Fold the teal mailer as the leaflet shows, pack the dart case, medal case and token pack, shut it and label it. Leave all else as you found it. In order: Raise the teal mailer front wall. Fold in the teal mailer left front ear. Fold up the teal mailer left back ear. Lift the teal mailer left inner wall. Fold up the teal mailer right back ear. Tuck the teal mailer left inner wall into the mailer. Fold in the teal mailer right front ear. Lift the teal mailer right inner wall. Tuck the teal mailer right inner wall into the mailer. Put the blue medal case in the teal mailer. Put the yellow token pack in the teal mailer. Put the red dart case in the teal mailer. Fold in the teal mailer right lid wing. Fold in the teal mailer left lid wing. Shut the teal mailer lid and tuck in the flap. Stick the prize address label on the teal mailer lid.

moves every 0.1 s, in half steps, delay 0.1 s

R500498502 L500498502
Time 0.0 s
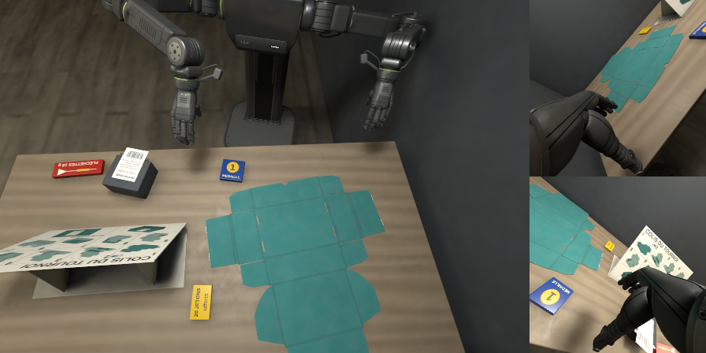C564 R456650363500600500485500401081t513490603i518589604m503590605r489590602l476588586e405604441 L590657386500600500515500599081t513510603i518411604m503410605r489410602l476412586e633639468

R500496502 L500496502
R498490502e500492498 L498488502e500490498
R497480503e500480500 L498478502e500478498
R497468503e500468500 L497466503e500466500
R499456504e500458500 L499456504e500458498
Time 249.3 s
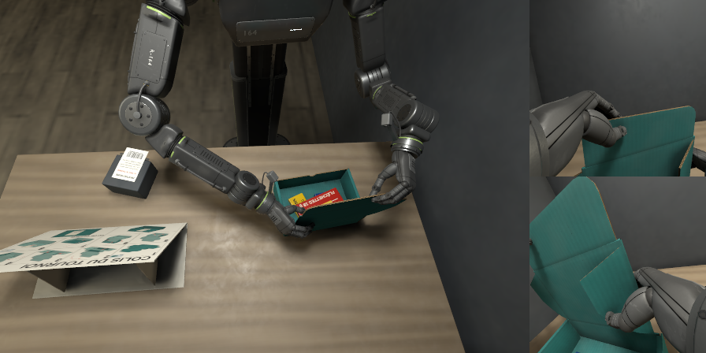C564 R538665300589544515520493402021t512522603i518555604m503557605r490553602l477555592e435620351 L569628304439567457474534590000t513465603i517453604m504457605r490458602l477457592e592643410

R502498500t501507499i500497500m500497500l500498500
Rt501508499i500496500m500497500r500498500 Lt500481491
Rt501508498i500495499m500496499r500497500l500497500
R497498503t501509498i500495499m500496499
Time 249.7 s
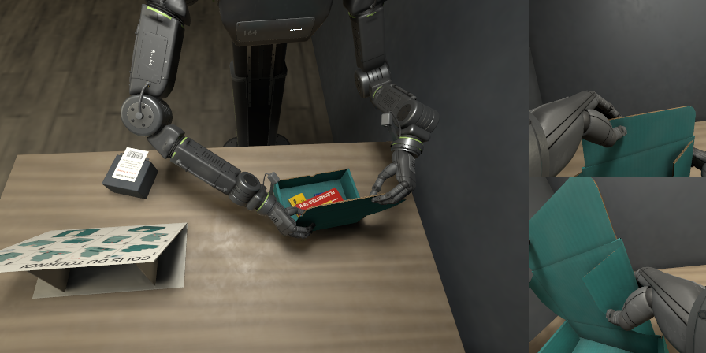C564 R539665299589544515520493402013t512527603i518552604m503553605r490551602l476553592e436620351 L569628304439567457474534590000t513465603i517454604m504457605r490458602l477457592e592643410

R495496505t500497501i500503501m500501500r500504500l501504500
R492496508t501495502i500505501m500503501
R490496508t501491502i500508501m500506501r500507500l500507500
R490496508t501493502i500505501
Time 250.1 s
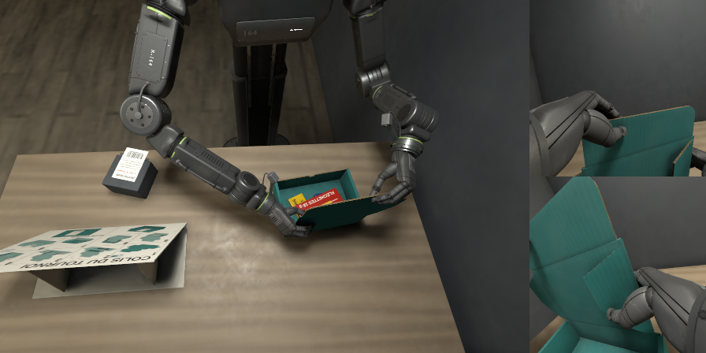C564 R538665300589543515520493402019t512523605i518555605m503554605r490555602l477556592e434620351 L569628304439567457474534590000t513465603i517454604m504457605r490459602l477457592e592643410

R492496508i500502500r500503500l500503500
R492496508t500494500i500502500m500504500r500504500l500504500
R490496508t500498499i500500499m500501500r500502500l500502500
R484496507t501495499i500505500m500505500r500505500l500505500
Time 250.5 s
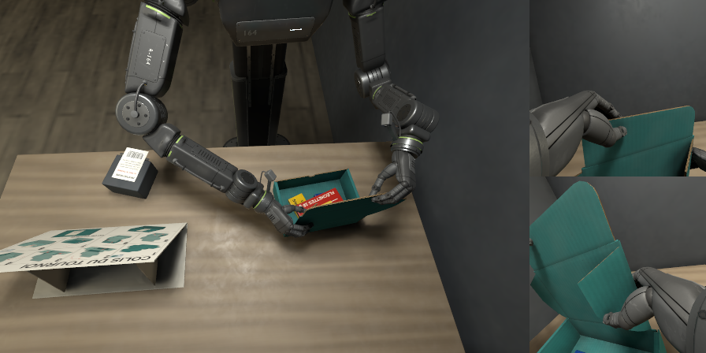C564 R536664301589544515520493402031t512516605i518559605m503559605r490559602l477561592e433619351 L569628304439567457474534590000t513465603i517454604m504457605r490459602l477457592e592643410

R477496509t501499499i500502500m500502500r500502500l500502500
R473496510t501495499i500506500m500506500r500506500l500506500
R469496509t501498499i500503500m500503500r500504500l500504500
R461498508t501494499i499506499m501506500r500506500l500506500
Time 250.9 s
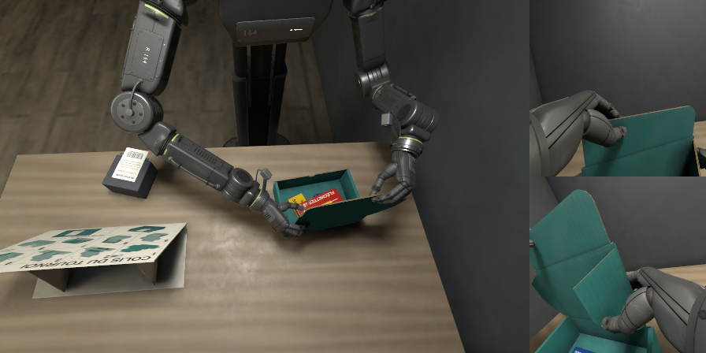C564 R532664302589544515520493402042t513511604i518566606m503565605r490564602l477566592e429619352 L569628304439567457474534590000t513465603i517454604m504457605r490459602l477457592e592643410

R454496504m501505500
R425496495t500495500i499505500m501506500r500504500l501504500e464556578
R400496487t500500501i500503500l500503500e463562592
R412498488t499502501i500501500m500501500l500502500e472548576 Lm501516489
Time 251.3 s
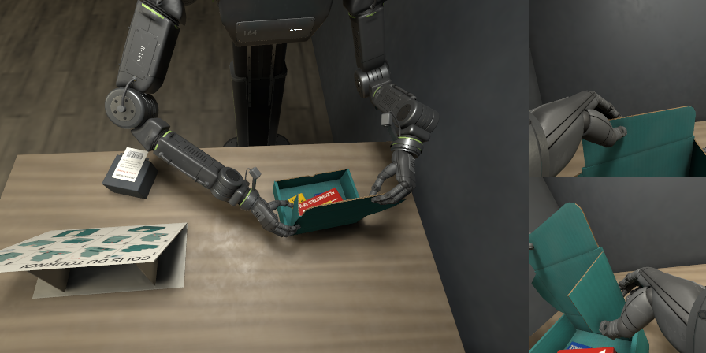C564 R523664302589544515520493402052t513506604i517571605m504571605r490569602l477571592e422626363 L568628304439567457474534590000t513465603i517454604m504457605r490459602l477457592e592643410

R450498495i501498500m499498500e487524538
Re499510512
Rt500501500
Ri500499500
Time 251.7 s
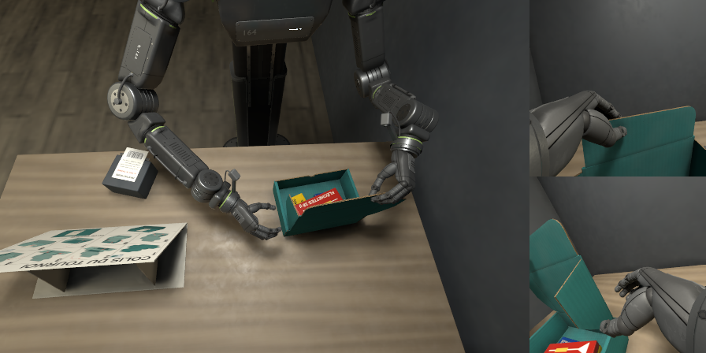C564 R514664300589544515520493402049t513508605i518570605m503570605r490569602l477572592e420629368 L568628304439567457474534590000t513465603i517454604m504457605r490459602l477457592e592643410

hold
Lt500485494i500509496m501512493
Lt500495498i500503499m500504498r500501500
Lt500501500i500499500m500499500r500499500l500499500
Lt500501500i500499500m500499500r500498500l500498500
Lt500502500i500498500m500498500r500497500l500497500
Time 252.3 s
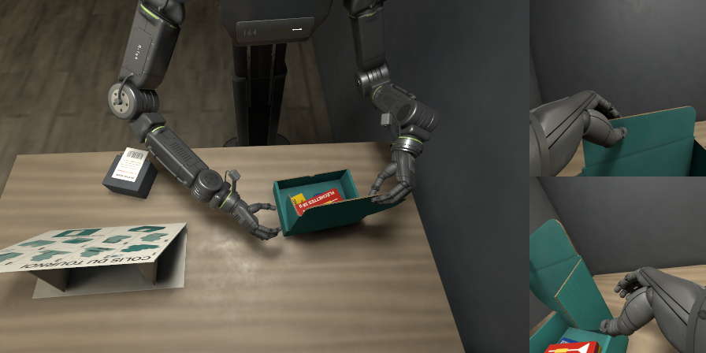C564 R515664300589544515520493402048t513509605i518570605m503570605r490569602l477572592e420629368 L568628304439567457474534590000t513467603i517452604m503456606r490457603l477456592e592643410

Lt500502500i500498500m500498499r500497500l500497500
Lt500506500i500494500m500493499r500493500l499493500
Lt499510501i500491501m501489500r500486500l500489500
Li500493501r500489500
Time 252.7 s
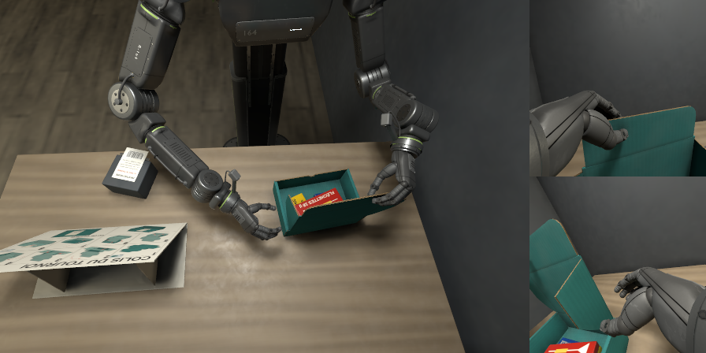C564 R515664300589544515520493402048t513509605i518570605m503570605r490569602l477572592e420629368 L568628304439567457474534590012t513472603i517446604m503449605r490450603l476449592e592643410

Li501497501m500494501l500493500
Ll500496500
hold
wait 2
R500496502t500501500l500499500 L502496502t500502500i500498500m500497500r500497500l500498500
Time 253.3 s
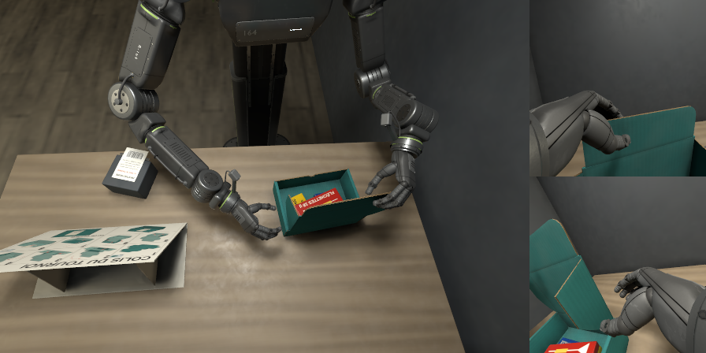C564 R515664300589544515520493402048t513509605i518570605m503570605r490569602l477572592e420629368 L568628304439567457474534590022t512478604i518443605m503443606r490443603l476441592e592643410

R497486503505500507500t500506500i500497500m500498500 L506492508t500503500i500497500
R491472504507500516500t500501500i500499500m500499500e463414438 L512486511
R482462508510498521500e456404441 L515482514
R477454509511498523500t500499500i500499500m500499500r500498500l500499500 L517480514t500503501i500497500m500497500r500497500l500497500
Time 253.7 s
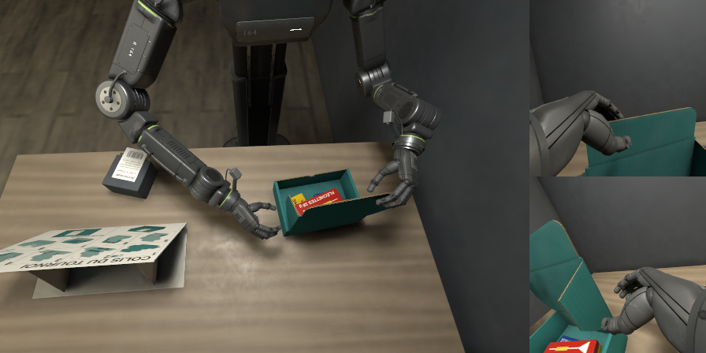C564 R513661300585549516520497402045t513511605i518568605m503568606r490570602l477571592e415618361 L570626305439567457474534590028t512480604i518441605m503441606r490440603l476439592e593642411

R477444511516498530500 L522474519
R481430510514500536500i500499500r500498500l500498500 L531472526500500502500t500503500i500497500m500497500r500497500l500496500
R492412508503500533500t500506499i500497500m500498499 L548482533501502506500
R506398508488502526500t500503500i500498500m500498500r500498500l500498500 L568496542504504511500
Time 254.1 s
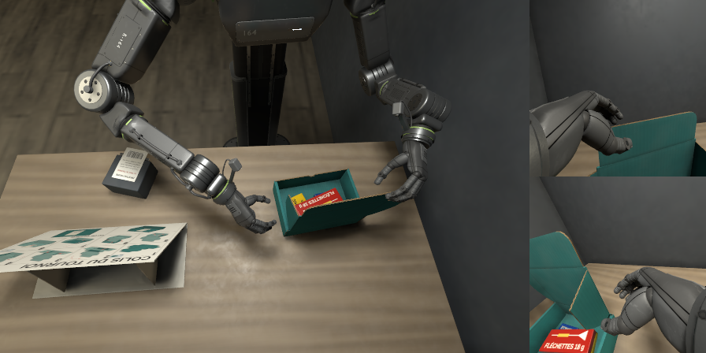C564 R510650302575563521520508402043t513512604i518567605m503567605r490568602l477569592e411612359 L575622309438566457474534590034t512483605i518437605m503437606r490437603l476435592e597641413

R529384509472500516500t500505500i500497500m500498500 L589514551507506516500
R548378507461500510500t500499500i500499500m501500500r500499500 L600530558510508519500e537484556
R562380506454500504500t500502500i500499500m500499500r500498500l500498500 L604544557512508521500e528486549
R574392500453500499500t500506499i500496500m500498500r500497500l500498500 L598556549511510523500t501501500m500499500r500499499e517490535
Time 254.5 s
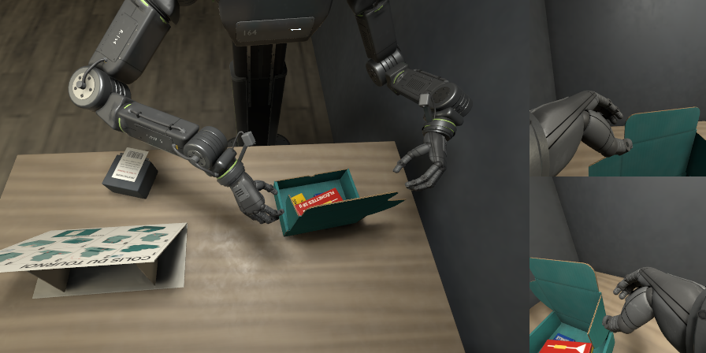C564 R516630302569572507520490402038t513515604i518565605m504566605r490566602l477567592e414610356 L591626318430561463474526593035t512484604i518437605m503437606r490437603l476435592e604638422

R590414492455498490500t500501500i500498500m500497500l500498500 L587574532511508523500
R594440485462498485500t500505500i500497500 L573590513511508523500
R568468489476498486500t500497501i500501500e557526482 L559604493512508521500
L543610475512508521500
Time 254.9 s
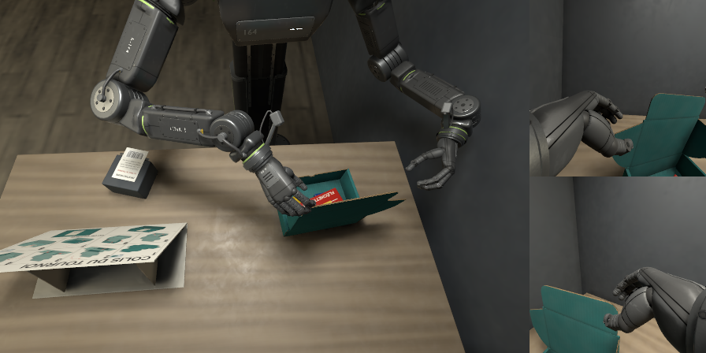C564 R531618300573567491519467407031t513519604i518562605m504563605r490563602l477566592e425615351 L605641322420552471476516596036t513485604i518437605m503436606r490436602l476435592e604638423

Rt500497500 L520610455512508521500
L502596447512508519500
L494562462
R498500502 L496528481
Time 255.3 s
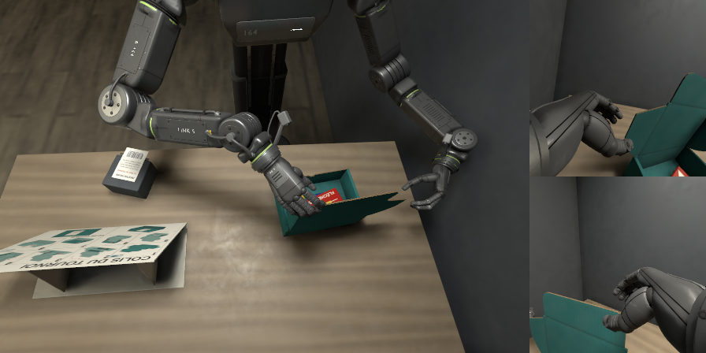C564 R532618300574566491519466408035t513516604i518563605m504563605r490563602l477566592e426615351 L607657314413544479480508598036t513485604i518437605m503436606r490436602l476435592e603637409

hold
hold
hold
L498498502
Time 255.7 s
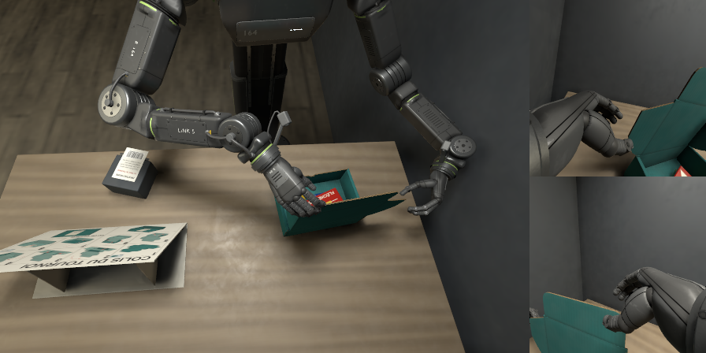C564 R532618300574566491519466408035t513516604i518563605m504563605r490563602l477566592e426615351 L607658313413544479480507598036t513485604i518437605m503436606r490436602l476435592e603636408

hold
R496500501 L496498501
L495498503
L495498503
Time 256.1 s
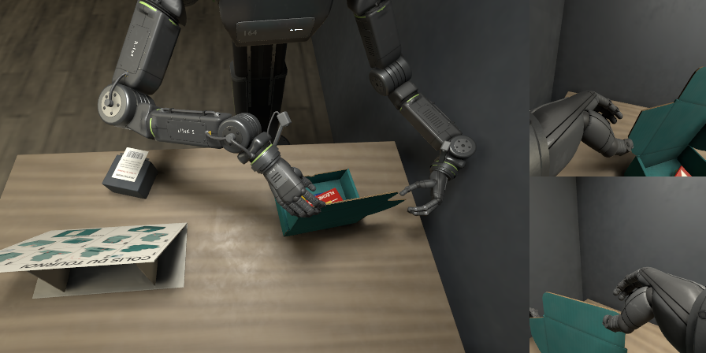C564 R532618300574566491519466408035t513516604i518563605m504563605r490563602l477566592e426615351 L607659313413544479480507598036t513485604i518437605m503436606r490436602l476435592e602636409

hold
R498498502
hold
Rt500501500i500499500m500499500r500499500l500499500 L498498502t500499500i500502500m500502500l500501500
R512510501t500502500r500497500l500497500 L480506497t500497500r500503500l500502500
R531528499t501510499i500496500m500498500r500495500l500494500 L457518490t500499500i500501500
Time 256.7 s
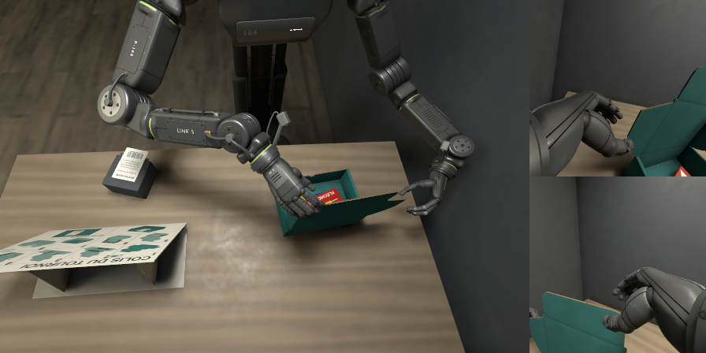C564 R532618300574566491519466408034t513516604i518563605m504563605r490563602l476565592e426615351 L607659313413544478480507598035t513484604i518438605m503437606r490436602l476435592e602637409

R552546496t500503500i500497500m500497500r500497500l500497500 L434532485t500495500i500504500m500505500r500504500l500505500
R563558494t500502500i500499500m500499500r500497500l500497500 L424538483t500493499i500505499m500503499r500504500
R552548496t500511497i500493499m500496499 L435530487t499500500i500501500r500500501l501500500
R531528501t499500500i500498500m500497500 Lt500499500i500501500m500501500r500502500l500501500
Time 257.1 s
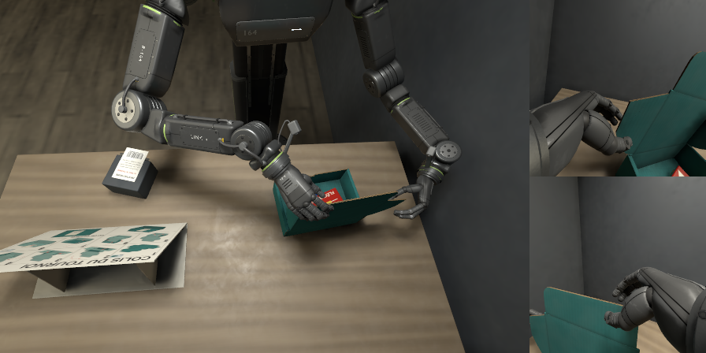C564 R541626298574566491519466408027t513521604i518560605m504560605r490559602l476560592e436621351 L596664310413544479480507598025t513479604i518442605m503441605r490441602l476440592e596640408

Rt500507498i500496499 L485504501t501490498i499506499m500504499r500501500
Rt500495502i500501501m500501501r500499500l501499500 Lt500498500i500502500m500502500r500503500l500502500
Rt500501501i500497500m500496500r500495500l501495500 Lt500497500i500504500m500505500r500505500l500505500
Rm500495500 L498498502t499500501i500503501l500505500
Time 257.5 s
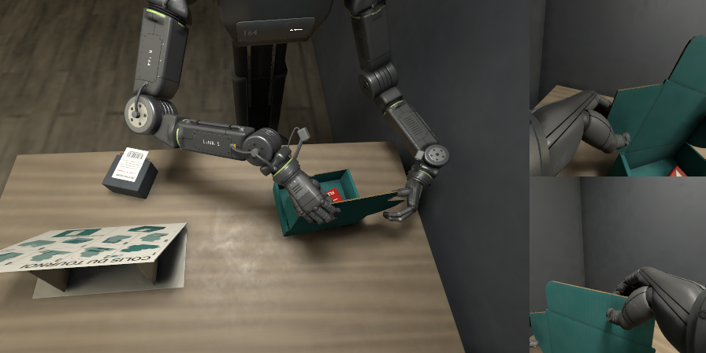C564 R543628298574566491519466408020t513524604i518556605m504558605r490556602l477558592e437622352 L593665310413544478480507598019t513476604i518445605m503444605r490443602l477441592e595641409

Rt500503500i500495500r500495500l500495500 Li500504500m500504500r500505500l500505500
Rt500504500i500496500m500495500r500495500l500495500 Lt500497500i500505500m500505500r500505500l500506500
Ri500496500m500495500r500495500l500495500 Lt500496500i500506500r500505500l500506500
Rt500503500i500495500m500495500r500495500l500495500 Lm500505500r500505500l500506500
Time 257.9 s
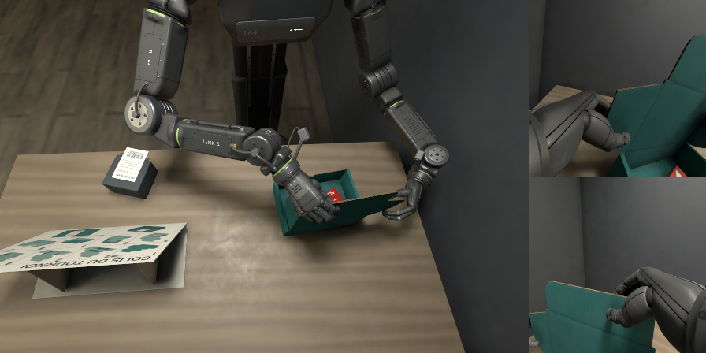C564 R544628298574566491519466408010t513528604i518551605m504551605r490550602l477552592e437622352 L593665310413544479480507598010t513473604i518451606m503450605r490449602l476449592e595641408

R498498502t500504500i500496500m500495500r500495500l500495500 Lt500496500i500506500m500505500r500505500l500506500
Ri500496500m500495500r500495500l500495500 Lt500496500i500506499m500505500r500505500l500506500
Rt500504500i500495500m500495500r500495500l500495500 Lt500496500m500505500r500505500
Rt500499500i500495500m500495500 Lt500496500i500501499m500504500r500504500
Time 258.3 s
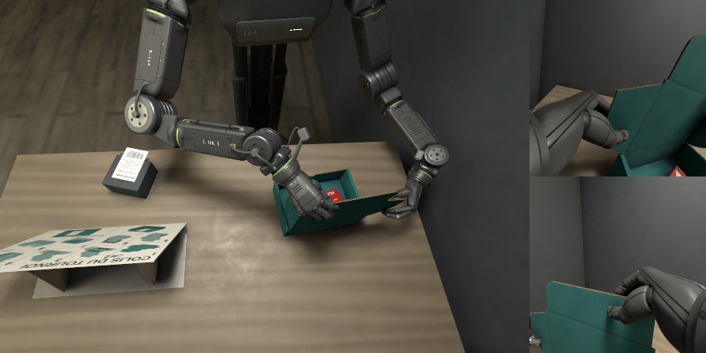C564 R543628298574566491519466408003t513531605i518547605m504546605r490545603l477547592e437622351 L593665310413544479480507598002t513469604i518455606m503455605r490455602l476455592e595641408

Rt500503499i500498499m500499499r500496500l500496500 Lt501492497i499506498m500501499r500506500l501504500
Rt501515494i499493496m500498498 Lt502480491i499512495m501504497
Rt503527487i499488494m500495496 Lt504471483i498518491m501507495r501506498
Rt504531483i499485492m500493496 Lr501506497
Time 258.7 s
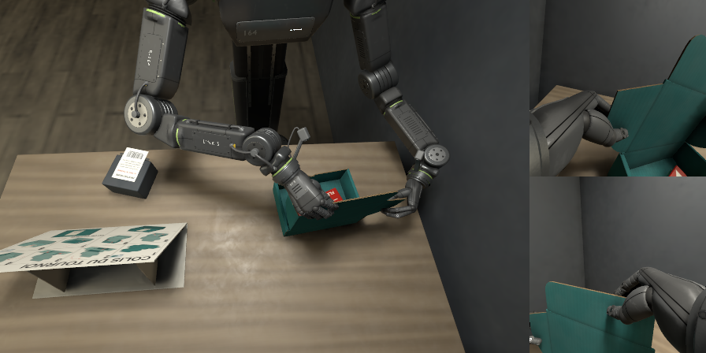C564 R543628298574566491519466408000t513533604i518546605m504543604r490541603l477542592e437622351 L593665310413544479480507598000t513467604i518456605m504457605r489458603l477459592e595641408

Rt503527485i499483492 L497498505500490500500t503472485i497519491m500507496r501507497
Rm501492496r501495497 L495498511500476500500r501506497l500501500
L492498517500464500500
Rt503525486i501482491 L489498520500458500500m501506497r502507497
